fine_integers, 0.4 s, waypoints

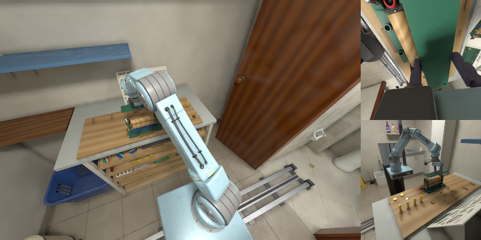R 671 193 1040, 21 -1 -98, 98 1 21, 56. Base. Camera 17 156 1544, 65 -25 -72, -35 -94 0
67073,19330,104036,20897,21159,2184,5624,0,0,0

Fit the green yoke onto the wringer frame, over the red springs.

62964,19543,103136,20870,21145,2218,4652,3,7,0
